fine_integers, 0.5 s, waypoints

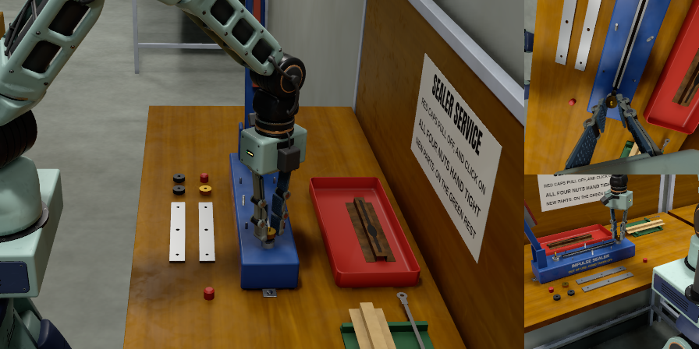R 463 67 101, 0 0 -100, 84 54 0, 23. Base. Camera 324 -1057 806, 9 88 -47, 100 -9 4
46255,6701,10143,-15122,-27536,21,2298,0,0,0

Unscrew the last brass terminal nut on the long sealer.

46244,6694,10135,-598,-31419,16,0,0,-1,0
